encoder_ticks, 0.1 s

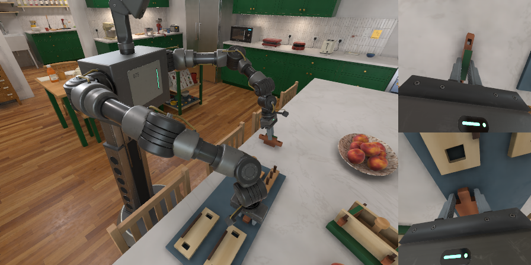R joints 91 15 -128 48 -47 33 -121, 692 -223 28, 5 25 -97, -98 21 0, 44. L joints 96 27 -126 70 -45 6 123, 699 295 54, 31 -8 -95, -25 -97 0, 15. Torso joints 831. Base. Camera 698 -657 667, -35 75 -56, 91 43 1
3081,2216,597,2595,1514,2424,666,44,3146,2359,620,2843,1540,2117,3451,15,831,0,0,2048

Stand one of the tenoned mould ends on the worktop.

3080,2217,597,2594,1514,2425,666,4,3146,2359,620,2843,1539,2117,3452,32,831,0,0,2048
